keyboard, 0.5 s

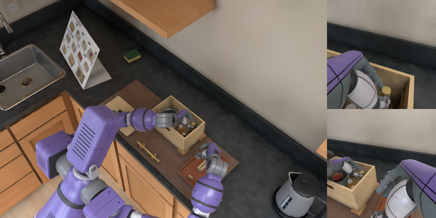R 177 1361 809, -47 81 35, 59 0 81, 34, tips 15 22 125, 23 71 125, 7 72 125, -10 40 66. L 157 1474 1048, 63 77 -11, -19 2 -98, 4, tips 15 -34 124, 15 -61 125, 7 -45 65, -10 -42 57. Base. Camera 1596, 0 79 61, 100 -1 0

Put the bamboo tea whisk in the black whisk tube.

L> f21 x4
